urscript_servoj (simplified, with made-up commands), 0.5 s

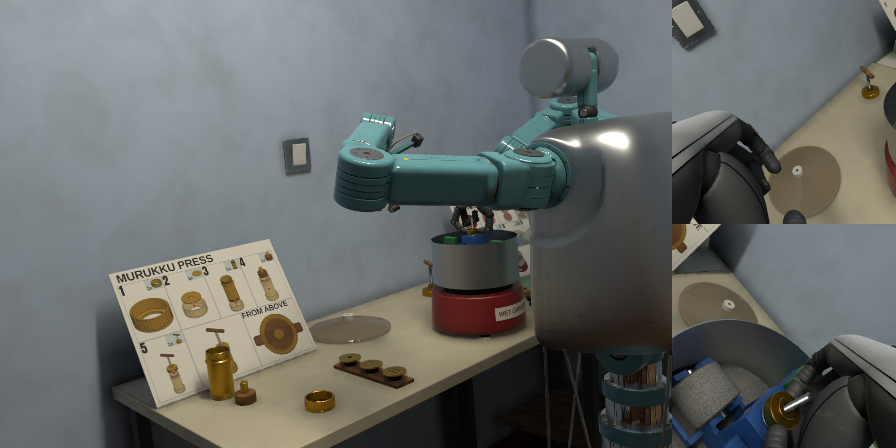R joints 120 29 -107 130 63 -74 97, 425 -55 227, -1 0 -100, 98 19 -1, 13, tips 16 27 106, 17 65 107, 7 45 63. L joints 114 71 -85 125 91 -67 48, 450 216 326, -7 -25 -97, -97 26 0, 25, tips 16 -19 106, 16 -75 108, 6 -43 74. Torso joints 283. Base. Camera -635 1283 528, 76 -64 -14, -65 -75 -10
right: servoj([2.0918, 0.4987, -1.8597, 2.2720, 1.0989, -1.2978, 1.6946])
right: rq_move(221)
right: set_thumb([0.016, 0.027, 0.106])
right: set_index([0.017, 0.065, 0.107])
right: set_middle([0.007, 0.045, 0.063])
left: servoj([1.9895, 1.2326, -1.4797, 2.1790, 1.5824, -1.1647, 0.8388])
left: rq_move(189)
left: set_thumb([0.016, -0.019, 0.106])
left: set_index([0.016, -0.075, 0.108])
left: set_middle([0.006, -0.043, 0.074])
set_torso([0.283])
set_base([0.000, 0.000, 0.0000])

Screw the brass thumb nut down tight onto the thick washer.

right: servoj([2.0864, 0.2971, -1.8315, 2.1693, 1.2479, -1.6140, 2.1818])
right: rq_move(217)
right: set_thumb([0.016, 0.026, 0.107])
right: set_index([0.017, 0.067, 0.108])
right: set_middle([0.007, 0.044, 0.063])
